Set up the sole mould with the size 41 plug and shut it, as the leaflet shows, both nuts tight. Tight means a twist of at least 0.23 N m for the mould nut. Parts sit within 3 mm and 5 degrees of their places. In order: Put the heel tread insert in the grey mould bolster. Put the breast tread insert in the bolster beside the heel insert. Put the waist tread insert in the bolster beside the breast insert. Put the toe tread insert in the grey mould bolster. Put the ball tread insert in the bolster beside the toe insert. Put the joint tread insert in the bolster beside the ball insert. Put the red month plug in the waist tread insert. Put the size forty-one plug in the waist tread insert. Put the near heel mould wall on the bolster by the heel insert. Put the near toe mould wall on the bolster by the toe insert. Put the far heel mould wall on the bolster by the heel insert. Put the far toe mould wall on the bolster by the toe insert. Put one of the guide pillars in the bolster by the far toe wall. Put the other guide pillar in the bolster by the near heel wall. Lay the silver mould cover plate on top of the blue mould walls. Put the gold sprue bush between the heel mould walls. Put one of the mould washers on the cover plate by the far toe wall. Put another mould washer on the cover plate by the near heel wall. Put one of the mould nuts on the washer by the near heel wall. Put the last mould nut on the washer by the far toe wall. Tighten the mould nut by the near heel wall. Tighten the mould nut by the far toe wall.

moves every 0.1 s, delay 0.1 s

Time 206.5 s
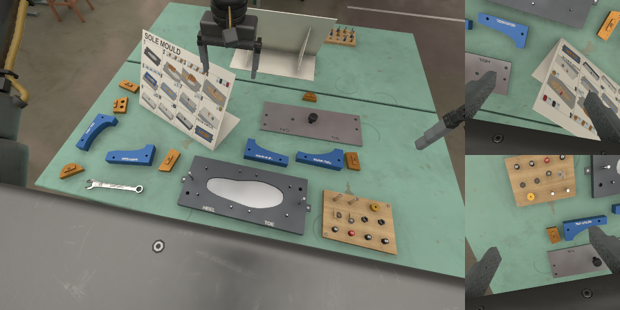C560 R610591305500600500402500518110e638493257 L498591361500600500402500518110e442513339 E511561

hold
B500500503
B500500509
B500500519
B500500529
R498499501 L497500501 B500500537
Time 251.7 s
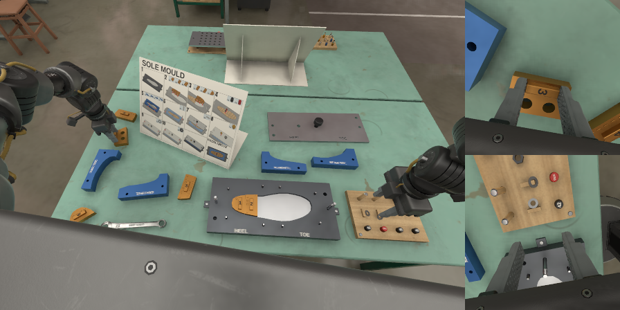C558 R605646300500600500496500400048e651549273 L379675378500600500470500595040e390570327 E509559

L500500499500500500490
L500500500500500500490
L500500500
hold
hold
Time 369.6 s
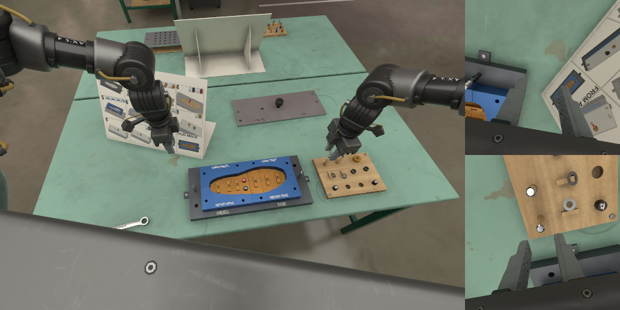C558 R586657349500600500514500401030e619555309 L449646348501600500485500599038e397547334 E509559

hold
hold
hold
R502505500
R505512501
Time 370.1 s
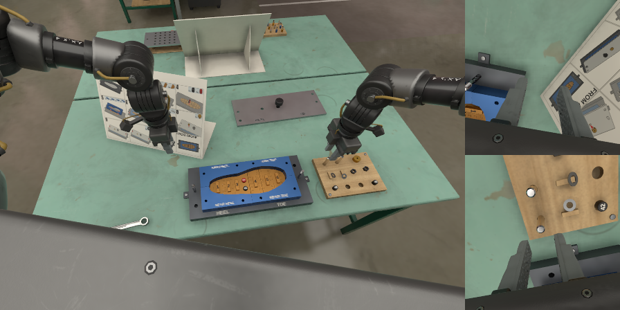C558 R586657349500600500514500401030e618555309 L448646347500600500485500599038e397547334 E509559

R506521501500499500500
R506525501
R504522500
R502515500
R500507500
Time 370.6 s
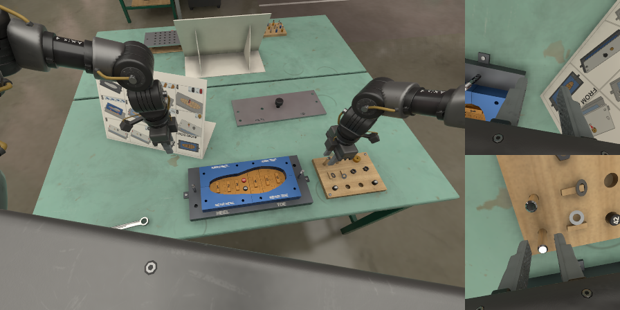C558 R588668349500600499515499401030e617562309 L448646347500600500485500599038e397547334 E509559

hold
R500500500
R500500500501500500470
hold
R500500500500500500500
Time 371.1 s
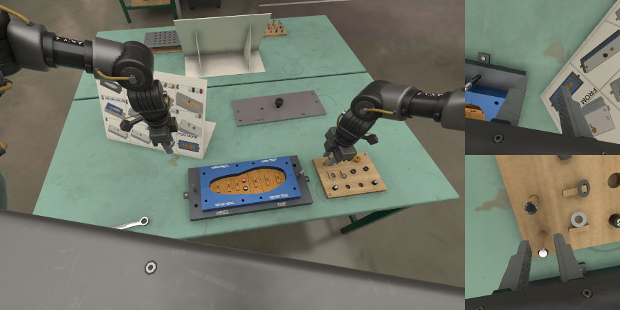C558 R588668349500600501515501401014e617563309 L448646347500600500485500599038e397547334 E509559

hold
hold
hold
R500493499
R500486499
R498477500e504482500
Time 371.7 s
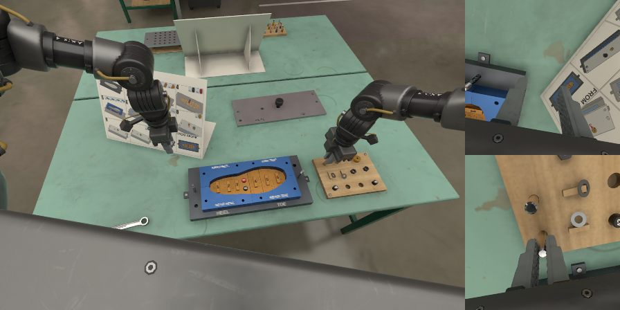C558 R588668349500600500515500401010e617562309 L448646347500600500485500599038e397547334 E509559

R493474499
R479476498
R465481497
R454486496
R450489495
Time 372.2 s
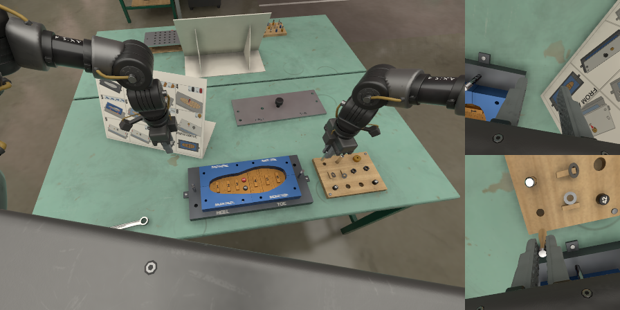C558 R580656349500600500515500401010e616554311 L448645347500600500485500599038e397546334 E509559

R451491495e471497516
R456492496e472497514
R468498497e478499510
R480505498
R492512499
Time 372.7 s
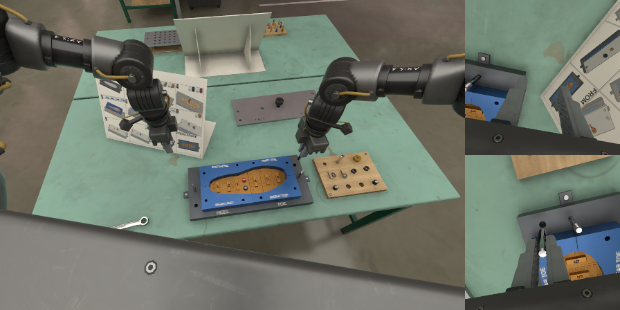C558 R559652346500600500515500401010e603553317 L449645347500600500485500599038e398546334 E509559

R497514500
R500510499
hold
hold
hold
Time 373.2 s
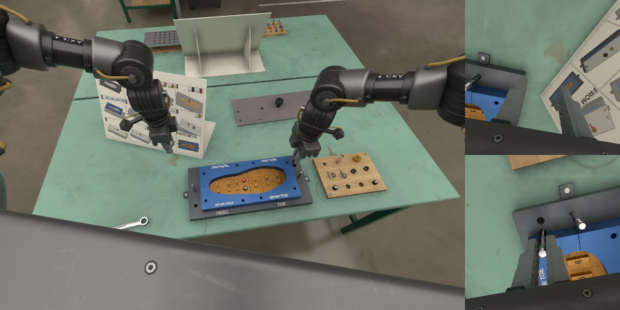C558 R556657346500600500515500401010e601557318 L448645347500600500485500599038e397546334 E509559

R503505501
R506510502
R507513501500501500500
R506513500
R503511500
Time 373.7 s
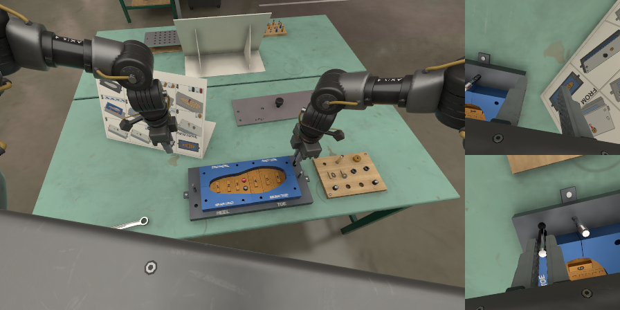C558 R558660346500600500515500401010e601559318 L448645347500600500485500599038e397546334 E509559

R501508500
R499504500
hold
hold
hold
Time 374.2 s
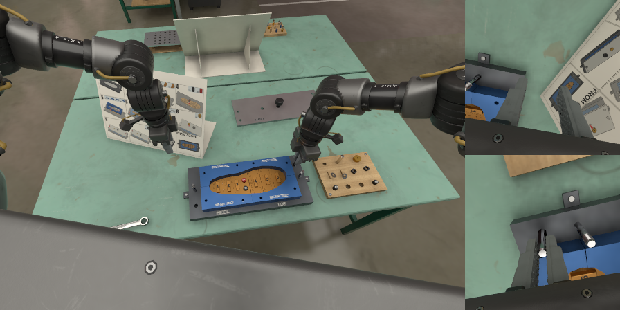C558 R559664346500600500515500401010e601562317 L448645347500600500485500599038e397546334 E509559

R500504500
R500508500
R500509500
R500507500
R500505499
R500502499500500500512
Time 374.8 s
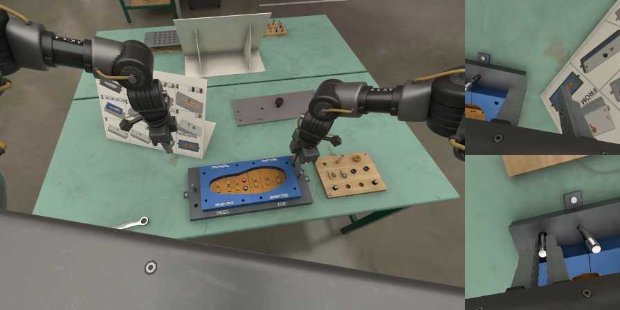C558 R559667346500600500515500401010e600564317 L448645347500600500485500599038e397546334 E509559

hold
hold
hold
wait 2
R500491500
R501482500500500500507
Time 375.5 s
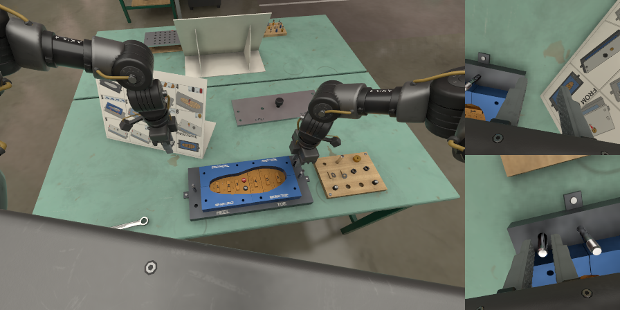C558 R559668346500600500515500401022e600564317 L448645347500600500485500599038e397546334 E509559

R503472501
R509470500
R524478502
R540490503e526488489
R553499505e530491485
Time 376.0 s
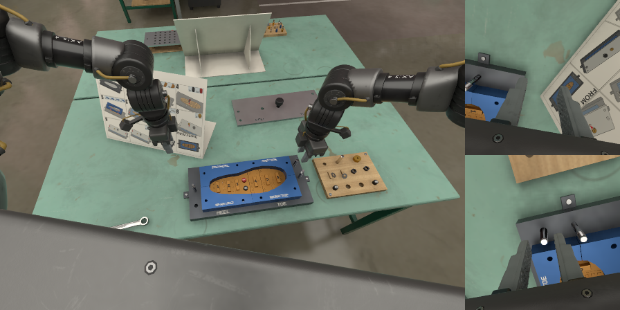C558 R563656347500600500515500401029e606556316 L449645348500600500485500599038e398546334 E509559

R559501506
R559502506
R556502505
R544501504
R530501502
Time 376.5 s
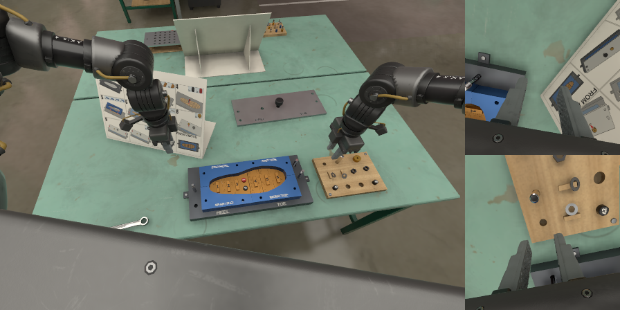C558 R590656350500600500515500401029e620554308 L448645347500600500485500599038e397546334 E509559

R515500501
hold
hold
hold
R502505501
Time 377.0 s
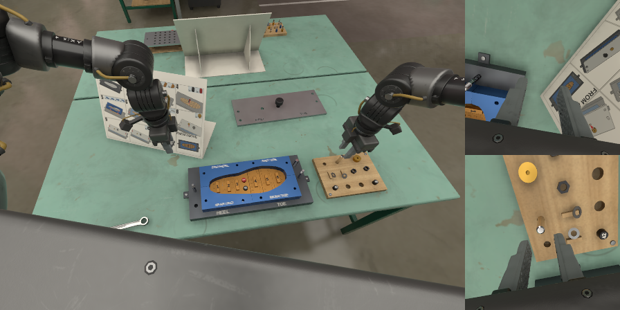C558 R598657351500600500515500401029e624554306 L448645347500600500485500599038e397546334 E509559

R505512501
R506521501
R505525501
R503522501
R502515500
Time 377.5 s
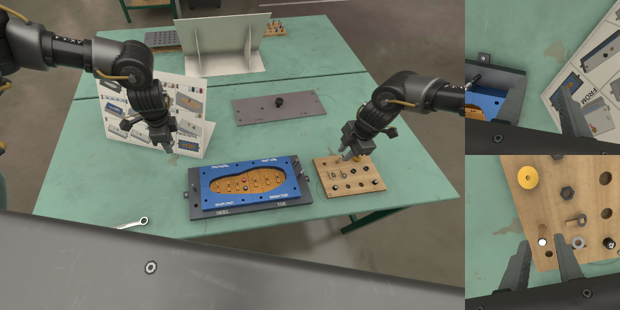C558 R600665351500600500515500401029e622560306 L448645347500600500485500599038e397546334 E509559

R500507500
R500502499
hold
hold
hold
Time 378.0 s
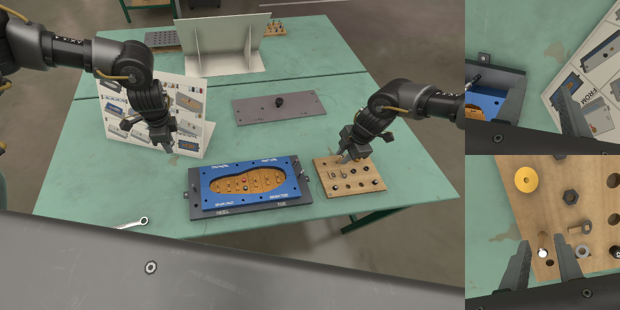C558 R601668351500600500515500401029e621562306 L448645347500600500485500599038e397546334 E509559

R500500500500500500470
hold
hold
hold
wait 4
R500488500e502489500
